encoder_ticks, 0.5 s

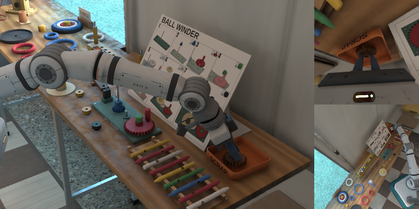R joints 20 59 43 12 47 -20, 870 -253 35, 54 -4 -84, 8 100 1, 21. Torso joints 322. Base. Camera 536 -1147 745, 11 85 -51, 99 -13 0
2270,2723,2539,2179,2578,1816,21,322,0,0,2048

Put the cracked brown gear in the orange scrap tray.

2270,2726,2539,2179,2576,1816,36,322,0,0,2048
